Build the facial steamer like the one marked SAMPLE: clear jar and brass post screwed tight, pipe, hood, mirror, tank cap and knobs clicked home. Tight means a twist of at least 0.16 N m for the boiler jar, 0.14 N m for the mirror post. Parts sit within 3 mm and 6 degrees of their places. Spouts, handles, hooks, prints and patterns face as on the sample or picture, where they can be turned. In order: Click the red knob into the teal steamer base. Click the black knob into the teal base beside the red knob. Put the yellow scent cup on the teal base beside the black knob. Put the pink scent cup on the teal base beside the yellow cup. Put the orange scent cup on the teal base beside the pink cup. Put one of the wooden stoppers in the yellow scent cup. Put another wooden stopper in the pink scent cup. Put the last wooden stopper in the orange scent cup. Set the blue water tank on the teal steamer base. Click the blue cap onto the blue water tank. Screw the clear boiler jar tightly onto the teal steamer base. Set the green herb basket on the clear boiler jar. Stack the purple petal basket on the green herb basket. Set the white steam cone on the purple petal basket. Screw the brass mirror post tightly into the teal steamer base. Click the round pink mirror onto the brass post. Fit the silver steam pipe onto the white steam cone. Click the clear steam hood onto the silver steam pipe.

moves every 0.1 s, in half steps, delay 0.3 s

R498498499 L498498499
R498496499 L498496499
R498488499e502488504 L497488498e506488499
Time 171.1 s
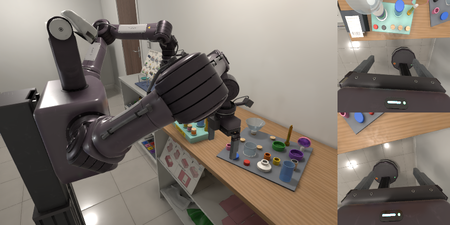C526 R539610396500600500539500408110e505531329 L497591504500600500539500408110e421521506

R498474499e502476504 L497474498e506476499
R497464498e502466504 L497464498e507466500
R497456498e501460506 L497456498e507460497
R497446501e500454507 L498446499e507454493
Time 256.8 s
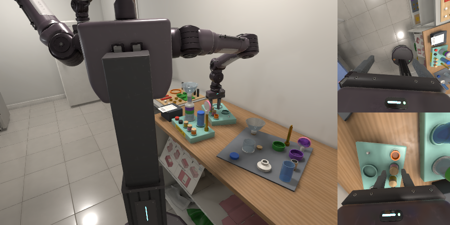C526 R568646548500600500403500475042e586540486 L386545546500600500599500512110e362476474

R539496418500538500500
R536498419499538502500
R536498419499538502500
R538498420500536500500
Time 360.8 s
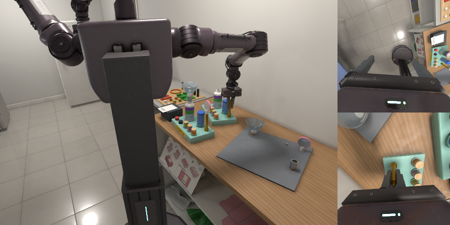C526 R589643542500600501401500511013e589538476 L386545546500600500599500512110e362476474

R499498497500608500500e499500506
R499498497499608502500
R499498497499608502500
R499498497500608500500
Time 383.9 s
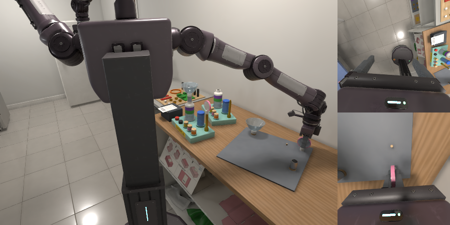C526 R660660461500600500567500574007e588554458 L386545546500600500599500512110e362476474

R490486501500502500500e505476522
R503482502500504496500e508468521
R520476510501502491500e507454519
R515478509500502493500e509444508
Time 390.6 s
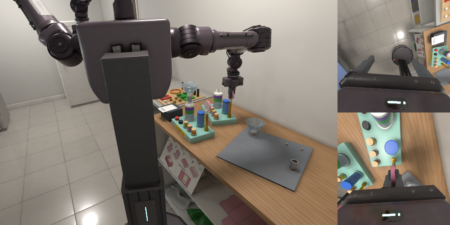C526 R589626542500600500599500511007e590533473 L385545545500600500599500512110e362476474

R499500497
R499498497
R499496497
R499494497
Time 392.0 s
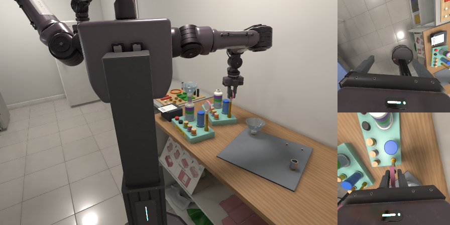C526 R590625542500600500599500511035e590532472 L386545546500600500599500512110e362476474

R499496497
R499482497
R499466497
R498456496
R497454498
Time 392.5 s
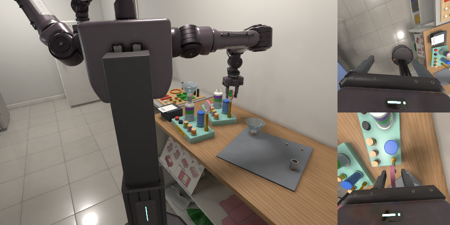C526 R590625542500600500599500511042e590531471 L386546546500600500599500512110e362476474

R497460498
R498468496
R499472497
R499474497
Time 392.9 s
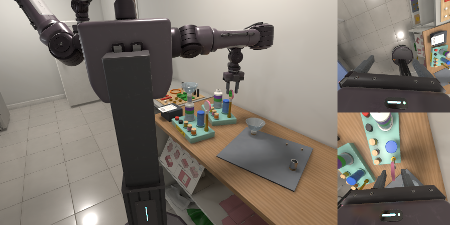C526 R590616542500600500599500511042e591529470 L386545546500600500599500512110e362476474

R508482472e501460484 Le503500507
R518490441
R527506411
R528524402
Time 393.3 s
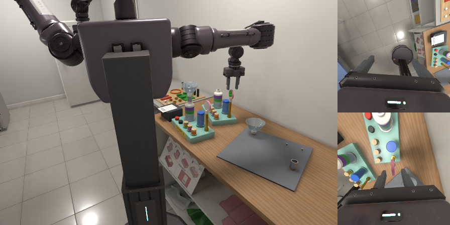C526 R590610542500600501599500511042e591527468 L386546546500600500599500512110e362476474

R529536400
R532536402
R532534402
R532532402
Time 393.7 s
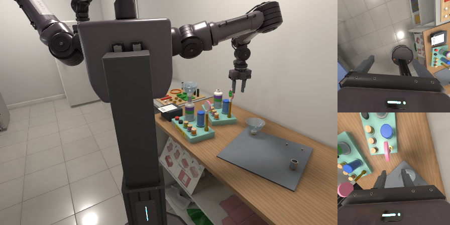C526 R596614524500600500599500511042e588507457 L386545545500600500599500512110e362476474

R533530401
R532530400
R532532400
R532532402
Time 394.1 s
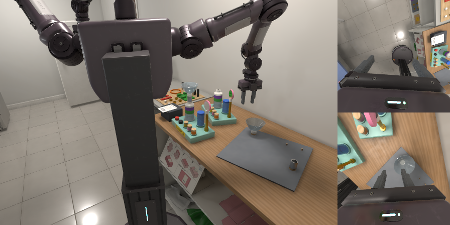C526 R604622503500600500599500511042e585499450 L386546546500600500599500512110e362476474

R532534402
R532536402
R533536405
R531538404
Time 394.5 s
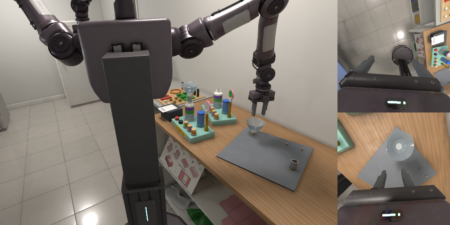C526 R611629481500600500599500511042e584497446 L386545545500600500599500512110e362476474

R531538404
R531538404
R531540404
R530540406
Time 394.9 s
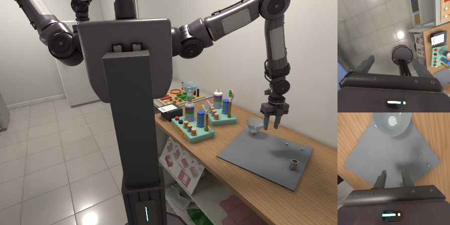C526 R618638460500600500599500511042e585501446 L386546546500600500599500512110e362476474

R529538412
R526536420
R534518446499500494500e514546527
R533504473498498492500e512536568
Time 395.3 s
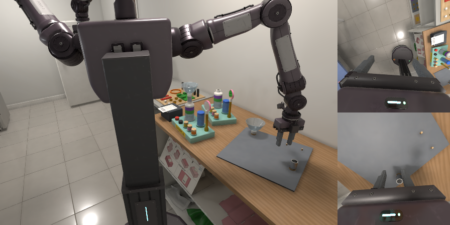C526 R626647440500600500599500511042e589511446 L386545546500600500599500512110e362476474

R507506481498500499500e510550582
R478512482501502506500e506552555
R481508486e501532524
R493500493502502501500
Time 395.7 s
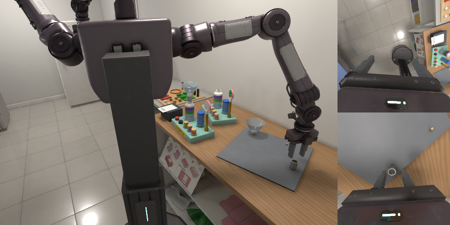C526 R633651430503600500599497512042e591522458 L386545545500600500599500512110e362476474

hold
R499498497500500500500
R501504498
R504516500
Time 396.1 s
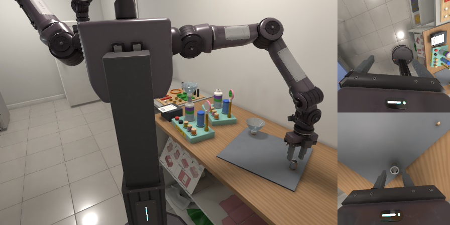C526 R630653429500600500599500511042e592526461 L386546546500600500599500512110e362476474

R504528500
R501536498
R499536497
R498528496e496530500
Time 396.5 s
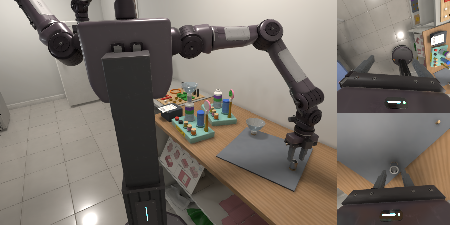C526 R630655429500600500599500511042e592531463 L386546546500600500599500512110e362476474

R498514496e499512494
R499504494
hold
R498498499
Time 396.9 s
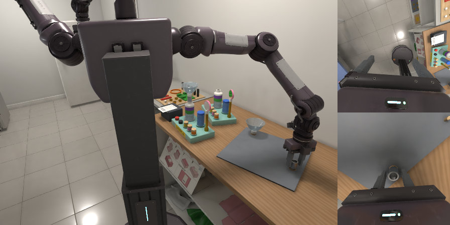C526 R630662429500600500599500511042e591539463 L386545546500600500599500512110e362476474

hold
R498498499500500500460
R499498497500500500460
R499498497500500500460
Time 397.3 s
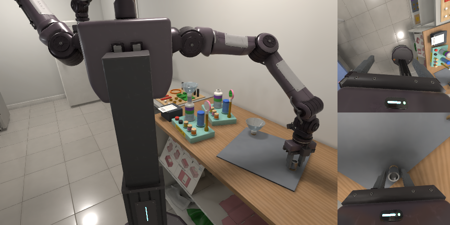C526 R630662429500600500599500511042e591539463 L386546546500600500599500512110e362476474

R498498496500500500460
hold
hold
R498488499
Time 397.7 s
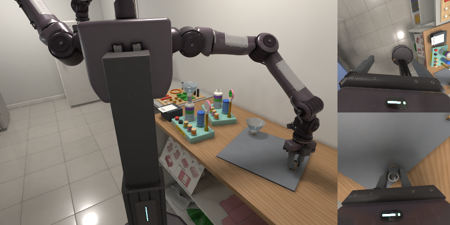C526 R630662429500600500599500511027e591539463 L386546546500600500599500512110e362476474

R499464497
R501446510
R501442536e500412500
R501450562
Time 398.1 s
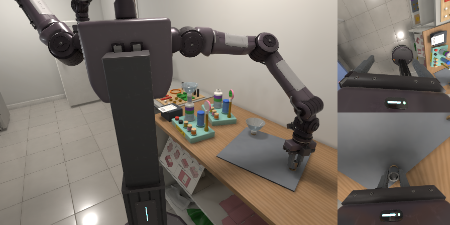C526 R630661429500600500599500511026e591535463 L386546546500600500599500512110e362476474

R502462588
R501474604500500500500
R503478605
R501476604
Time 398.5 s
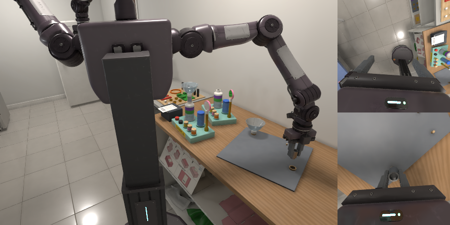C526 R631649438500600500599500511026e591517463 L386546545500600500599500512110e363476474

R497476604
R495474603
R492474603
R491474605
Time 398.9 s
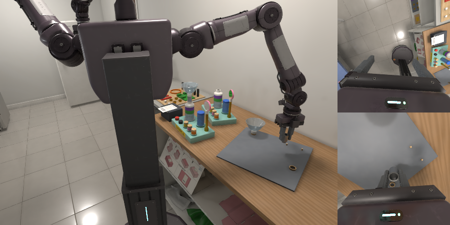C526 R632645463500600500599500511026e589509464 L386546546500600500599500512110e362476474

R487476605
R483476603
R477478601
R473478601
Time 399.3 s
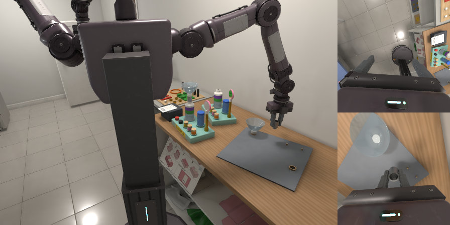C526 R630639486500600500599500511026e588507466 L386546546500600500599500512110e362476474

R468476600
R465476598
R462476592500498500500
R460478583e505540522
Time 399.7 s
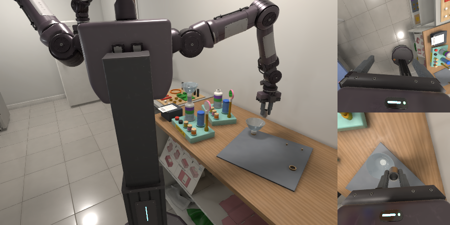C526 R625635509500600500599500511026e588510469 L386546546500600500599500512110e362476474

R464480569e503538521
R470482556e499524525
R469482554e490504539
R460478565e479484560
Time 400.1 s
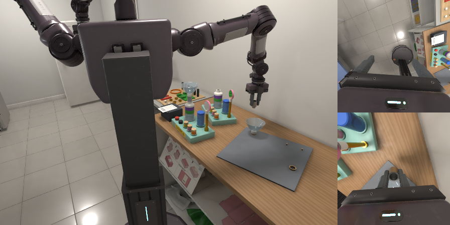C526 R617630529500600499599500511026e589518474 L386545546500600500599500512110e362476474

R446476579503500499500
R437476586
R435476587
R435476587
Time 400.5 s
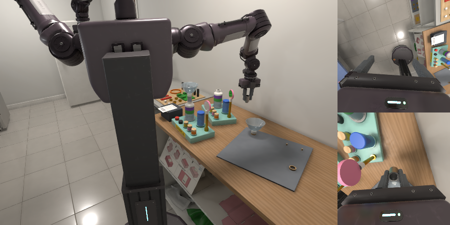C526 R610627543500600499599500511026e585516485 L386545546500600500599500512110e362475474

R434476584
R433478581
R433480578
R441486565
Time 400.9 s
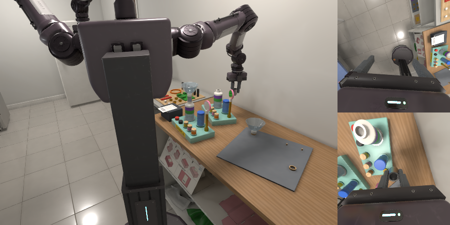C526 R596622563500600500599500511026e576513500 L386546546500600500599500512110e362476474

R456494548e444498552
R472496530e454496540
R484494514e471496524
R494496501
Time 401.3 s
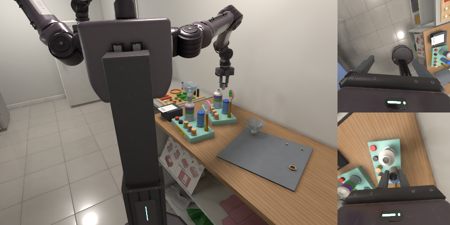C526 R583620579500600500599500511026e565512513 L386546546500600500599500512110e362476474

R499496497
R499496497500500500500
hold
hold
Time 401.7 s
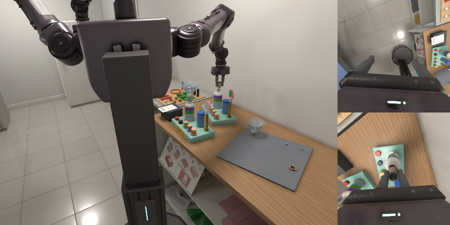C526 R580619582500600500599500511026e562511515 L386545546500600500599500512110e362475474

R497500498
R491500499
hold
R495498497
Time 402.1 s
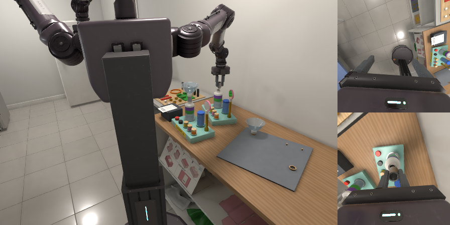C526 R580619582500600500599500511026e561511515 L386546546500600500599500512110e362475474

hold
hold
R499504497e483500513
R499508497e479498515
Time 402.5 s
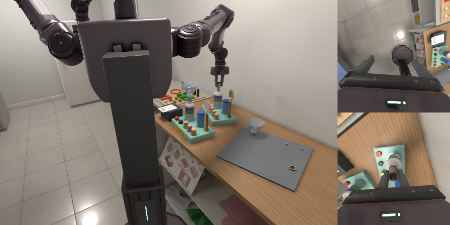C526 R579620583500600500599500511026e561511515 L386546546500600500599500512110e362475474

R498508496e480498513
R498508496e482502514
R499508497e479504515
R498508499e474500515
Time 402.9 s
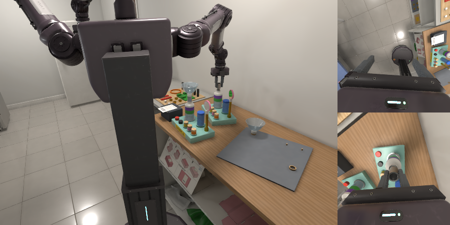C526 R579622583500600500599500511026e558510517 L386546546500600500599500512110e362475474

R498508496e471500517
R497504493e471498517
R497502493e481502512
Re491506506
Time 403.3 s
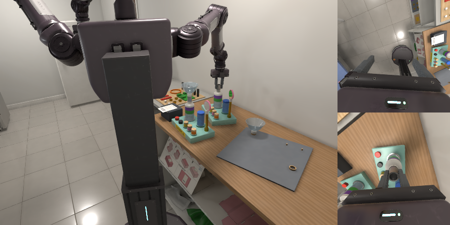C526 R579624583500600500599500511026e554509519 L386545546500600500599500512110e362476474

hold
hold
hold
hold
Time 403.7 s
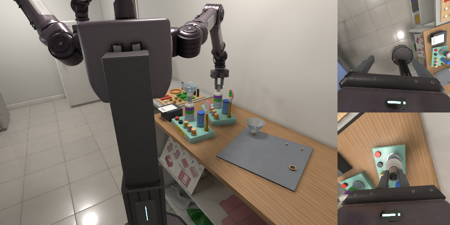C526 R579624582500600500599500511026e551508521 L386546546500600500599500512110e362476474

hold
hold
R498502496e507512500
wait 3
R500502496500500500540
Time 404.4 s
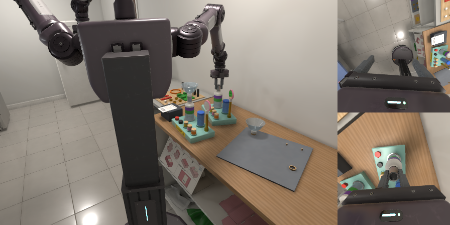C526 R579624582500600500599500511026e553509520 L386546546500600500599500512110e362476474

R500502496500500500540
R500502496500500500540
R500502496500500500540
R499502497500500500540
R498498499500500500540
R498496496500500500540
R498496496500500500540
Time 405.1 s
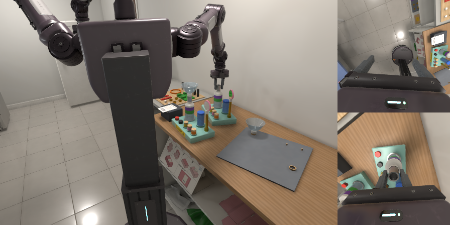C526 R579625582500600500599500511049e553509520 L386546546500600500599500512110e362476474

R498496496501500498540
R499496497501500498535
hold
hold
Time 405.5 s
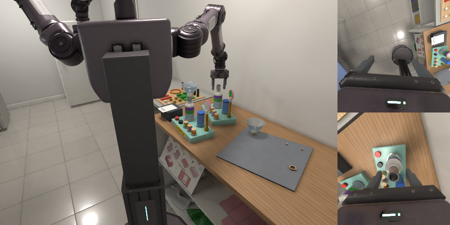C526 R579625582500600500599500511082e553509520 L386546546500600500599500512110e362476474

R498496496
R498484496
R499468497e506490494
R498456496e509484489
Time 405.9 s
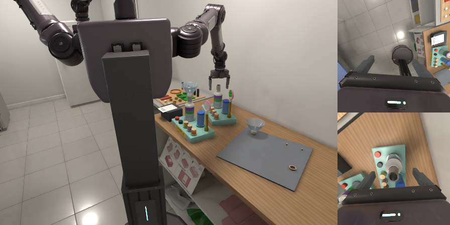C526 R579625582500600500599499511106e553508520 L386546546500600500599500512110e362476474

R501452491e511480486
R512460465e525474471
R526472436e542472455
R537486414e551476444
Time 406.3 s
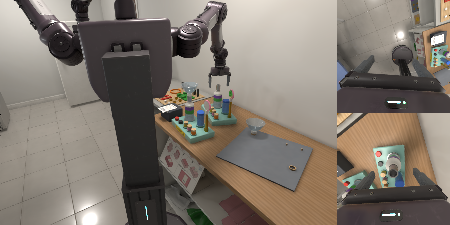C526 R579618582500600500599500511110e555503516 L386546546500600500599500512110e362475474

R541494403e549478441
R543498397e541478441
R542496399e534478441
R537484406e525472440
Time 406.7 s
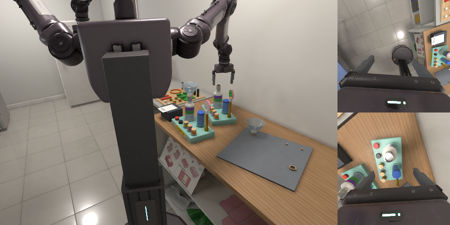C526 R585613568500600501599499511110e566497503 L386546546500600500599500512110e362476474

R536470407e515466438
R537472406e511468441
R538490404e509480447
R535526413e516504467
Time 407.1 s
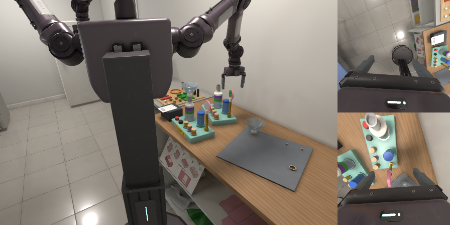C526 R595611547500600501599500511110e572490488 L386545546500600500599500512110e362476474

R532560426499500502500e525528487
R530576432e528540496
R529578434e528544496
R528576432e529548495
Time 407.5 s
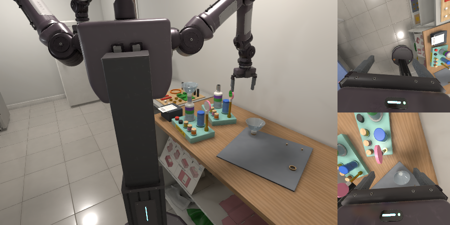C526 R603613528500600501599500511110e576489479 L386545545500600500599500512110e362476474

R526574431e528548494
R524568435
R520558444
R514542459
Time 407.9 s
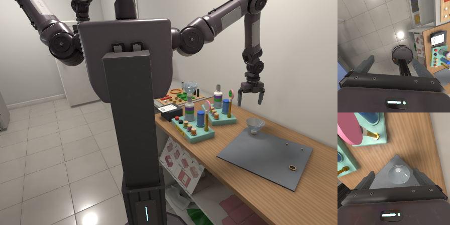C526 R610631513499600500599501511110e582499478 L386546546500600500599500512110e362476474

R509524475
R504508490
R498500496
hold
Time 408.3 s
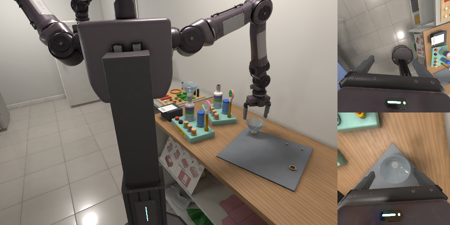C526 R614643503500600500599500511110e586507476 L386545546500600500599500512110e362476474

hold
hold
R499498497
hold
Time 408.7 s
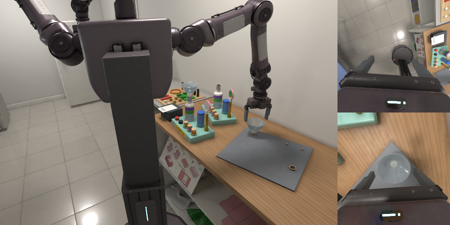C526 R614644502500600500599500511110e586507476 L386546546500600500599500512110e362476474

R499498497
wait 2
R498512499
R498528499
R498540499
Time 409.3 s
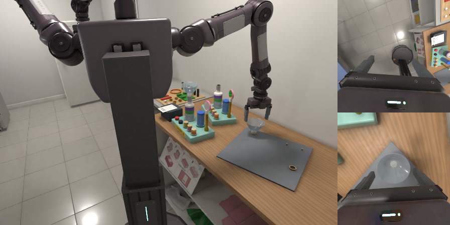C526 R615644502500600500599500511110e586507476 L386546546500600500599500512110e362476474

R499544497
R498546499
R498548499
R497546498
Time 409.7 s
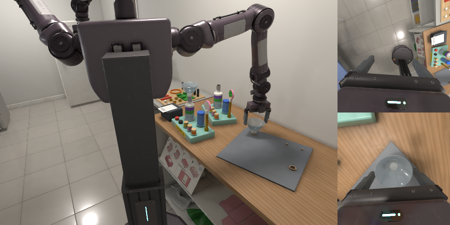C526 R615652503500600500599500511110e588515475 L386546546500600500599500512110e362476474

R498542496
R499532497
R499522497
hold
